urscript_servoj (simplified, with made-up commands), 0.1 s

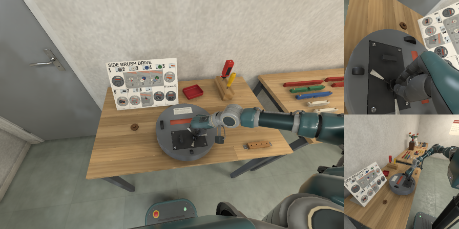R joints 72 71 -105 116 79 -28 -15, 421 -177 895, 1 0 -100, 52 86 1, 0, tips 15 38 124, 17 51 125, 7 44 74, -10 40 66, -21 39 59. Torso joints 778. Base. Camera 125 -15 1490, 58 -8 -81, -14 -99 0
servoj([1.2648, 1.2416, -1.8394, 2.0297, 1.3763, -0.4858, -0.2695])
rq_move(255)
set_thumb([0.015, 0.038, 0.124])
set_index([0.017, 0.051, 0.125])
set_middle([0.007, 0.044, 0.074])
set_ring([-0.010, 0.040, 0.066])
set_little([-0.021, 0.039, 0.059])
set_torso([0.778])
set_base([0.000, 0.000, 0.0000])

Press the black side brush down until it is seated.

servoj([1.2479, 1.2302, -1.8448, 2.0120, 1.3693, -0.4692, -0.2729])
set_thumb([0.015, 0.043, 0.124])
set_index([0.017, 0.050, 0.125])
